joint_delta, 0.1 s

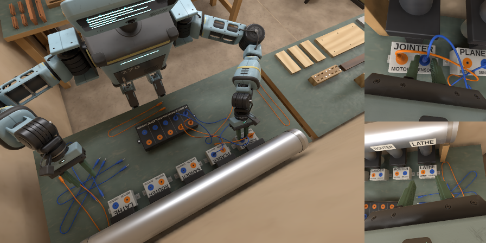R joints 124 74 -79 118 -100 75 -144, 528 -355 290, 61 10 -78, 16 -99 0, 46. L joints 108 58 -99 101 54 -48 50, 620 318 67, 61 -8 -79, -14 -99 -1, 27. Torso joints 422. Base. Camera 725 -95 935, -34 19 -92, 45 89 2

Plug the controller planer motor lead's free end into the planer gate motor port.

R500500500500500500500500 L508512504520504487500500 B500500500
